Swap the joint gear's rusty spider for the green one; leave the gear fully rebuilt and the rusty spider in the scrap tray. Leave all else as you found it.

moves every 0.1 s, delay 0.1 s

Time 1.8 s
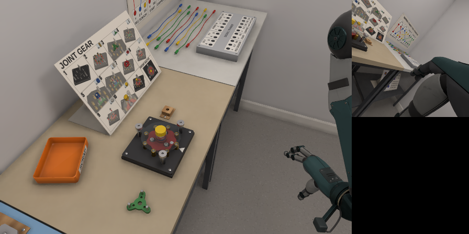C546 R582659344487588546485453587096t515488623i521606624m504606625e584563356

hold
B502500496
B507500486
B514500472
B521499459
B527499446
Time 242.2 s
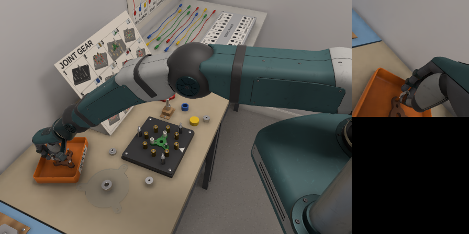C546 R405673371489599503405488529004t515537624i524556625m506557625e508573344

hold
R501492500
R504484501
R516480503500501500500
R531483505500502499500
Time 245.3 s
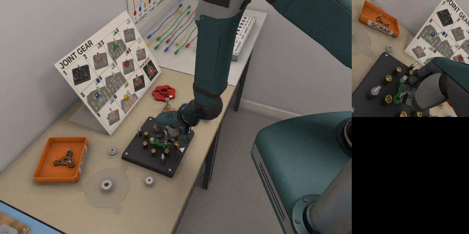C546 R494668382496600500420497560004t515537624i524555625m506557625e529529362

hold
hold
hold
R500505500
R500509500
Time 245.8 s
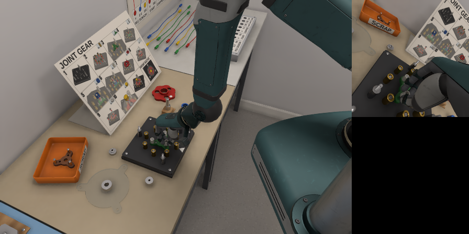C546 R494670382496600501420497560004t515537624i524555625m506557625e528531363

R500509500
R501507500
R501504500
hold
R500500500
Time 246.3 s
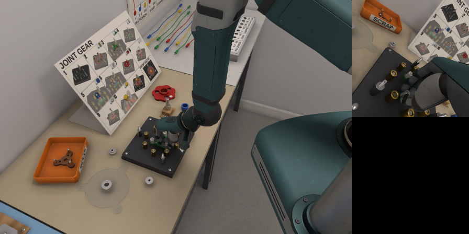C546 R494674382496600501420497560004t515537624i524556625m506557625e527534364

hold
Rt500507497i500498499m500496498
R500499500t500502500i500499500m500499500
Rt500499500i500501500m500501500
R500498500t500497500i500503500m500503500
R500497500t500495500i500505500m500505500
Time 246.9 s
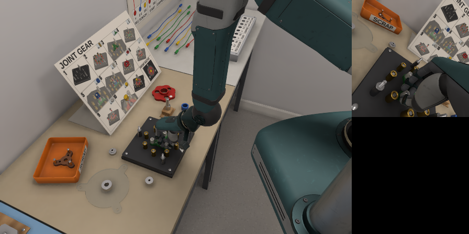C546 R494674382496600501420497560007t515535624i524557625m506558625e527534364

R500492500t500494500i500507500m500506500
R501485501t500496500m500504500
R501478507500502500500
R500474515500503500500
R500476529500505499500
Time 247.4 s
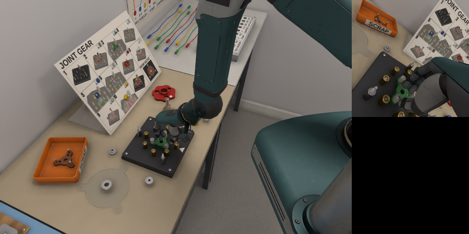C546 R494666384496600501421496561019t515530624i524564625m506564625e529529363

R500480542500507499500
R500485550500508499500
R501489552499508499500
R502493553500508498500
R502496552500507499500
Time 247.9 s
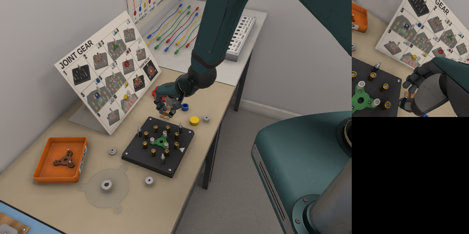C546 R494658407498600500430498571019t515530624i524564625m506564625e538522368

R502500550500506499500
R502503545500506499500
R502506535
R502508523500503500500
R501506512
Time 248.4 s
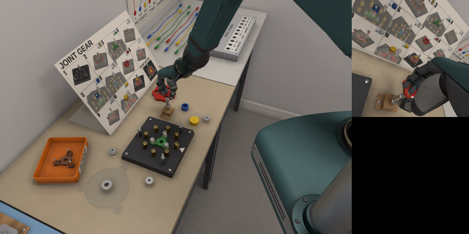C546 R495659429500600500437500577019t515530624i524564625m506564625e542528376

hold
R501500501
hold
R501501500t500496500i500503500m500503500
R500507501
R500515501t500497500
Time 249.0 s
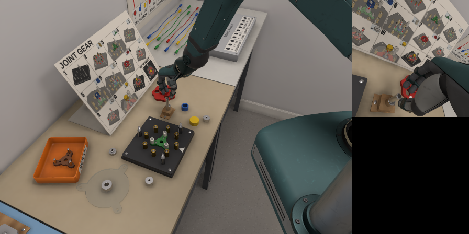C546 R495660431500600500438500578021t515529624i524565625m506565625e542530378

R501523501
R500526501
R500525500
R500520500
R501515500
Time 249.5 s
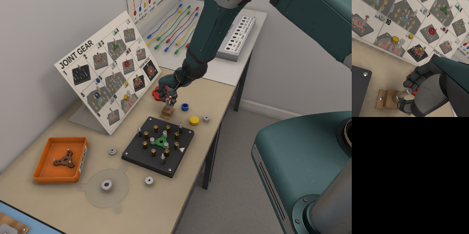C546 R495671431500600500438500578026t515526624i524567625m506567625e540539381

R501510500
R500505500
hold
hold
hold
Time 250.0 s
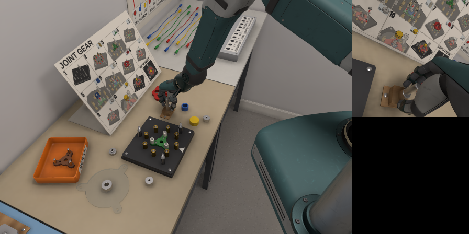C546 R495676431500600500438500578026t515526624i524567625m506567625e539544382

Rt500505500i500496500m500495500
hold
Rt500505500i500495500m500495500
Rt500504500i500495500m500495500
Rt500504500i500495500
Rt501500500i499500500m500499500
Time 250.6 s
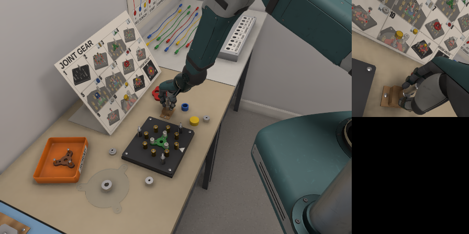C546 R495676431500600500438500578014t515532624i524561626m507560626e539544382

Rt501505499i499498499m500498499
Rt501510497i499496498m500496498
Rt501513496i499494498m499495497
Rt501511496
Rt501512496i499493498m500494498
R500498500
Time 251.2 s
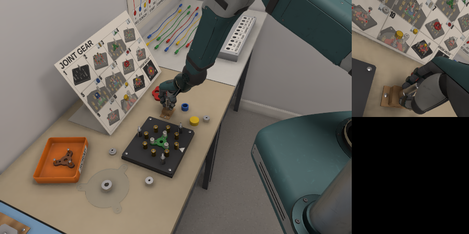C546 R495676431500600500438500578011t515534624i524561625m506559624e539544382

R501497500i499492498
R501495500
R500494500
R500492500
R500491500
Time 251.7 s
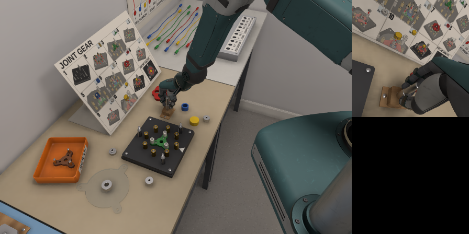C546 R495675431500600500438500578010t515534624i525560625m507559625e539542382

R500489500
R501491500
hold
hold
hold
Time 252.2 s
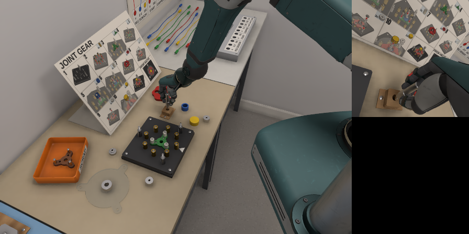C546 R495671431500600500438500578010t515534624i524560626m507559625e540539381

R499491498
R499482494500499500500
R498477481500497500500
R497478467500495500500
R495481457500493500500
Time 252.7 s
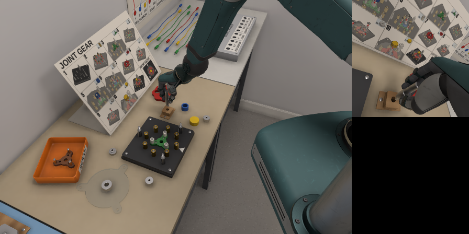C546 R495665428500600500436500577010t515534624i524560626m507559625e541533378

R494486451500492499500
R494492448499491500500
R494496447499491500500
R493502448499491500500
R493508453499491500500
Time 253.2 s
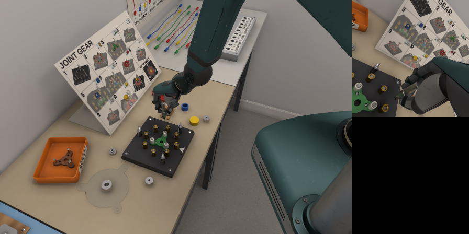C546 R492658403500600500426500567010t515534624i524560625m507559625e537523367

R496516469500494500500
R498521485
R498520495499499500500
R499515499
R500508499
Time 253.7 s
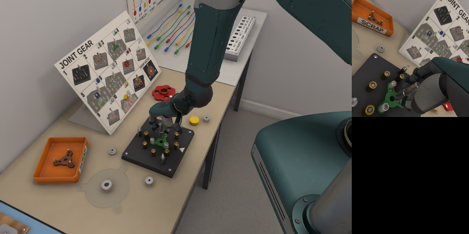C546 R490666390500600500420500560010t515534624i524560625m507559625e531528364

hold
hold
hold
R500501501501500503500
R500502501503501505500
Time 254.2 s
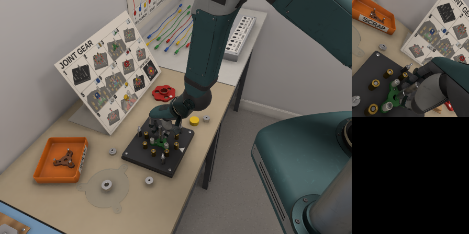C546 R490668389500600500420500560010t515534624i524560625m507559625e530529364

R501505500
R501507500
hold
R500501500
hold
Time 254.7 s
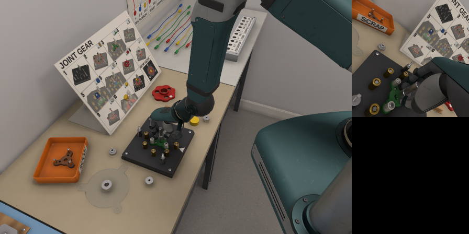C546 R490671390496600502421495561010t515534624i524560625m507559625e529533365

hold
R500504500
R500507500
R500508500
R500506500
hold
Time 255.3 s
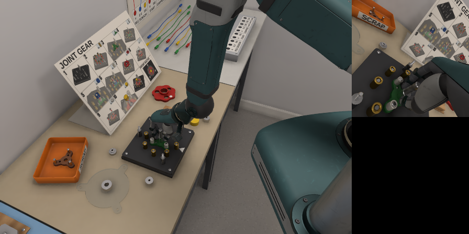C546 R490673390496600502421495561010t515534624i524560625m507559625e528535366

hold
hold
Rt501508498i498494498m499497499
Rt500503499i499498499m500499499
R500499500t500499500i500501500m500501500
R501497500t500497500i501503500m501503500
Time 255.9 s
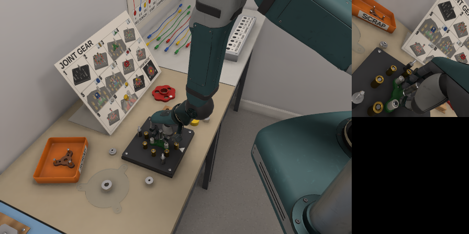C546 R490674390496600502421495561011t515533624i524560625m506559625e528535366

R501491500t500495500i500505500m500505500
R500482500t500494500i500506500m500508500
R500468500t500496500m500506500
R501459502m500503500
R506465512500503500500i499500500
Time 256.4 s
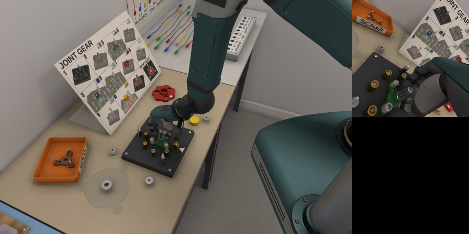C546 R490666390496600502421495561025t514527624i524567626m507567625e530528364

R511479524499506499500
R516493537499509499500
R520502547499511499500
R523508550499511499500
R524511551499511499500
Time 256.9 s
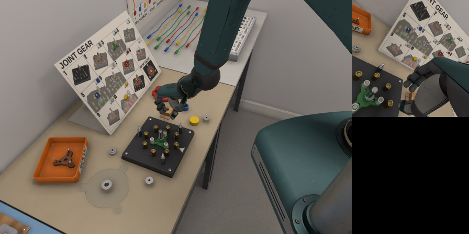C546 R496657404497600502429497570026t514526624i523567626m507567625e539521367

R524516550499510499500
R523520548500509499500
R521524544500508499500
R519526537500507499500
R514524526500505500500
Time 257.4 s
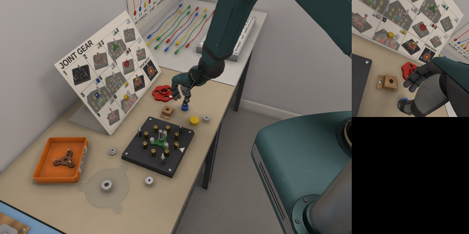C546 R508666428500600500442500582026t514526624i523567626m507567625e546531381

R509521515500503500500
R504512507
hold
R501500501
hold
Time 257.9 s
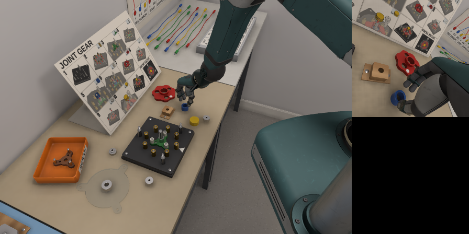C546 R511674436500600500447500585026t514526624i523567626m507567625e547540386

R500501501t501495500i500506500m500505500
R500508501
R501515502
R501517502
R500513501
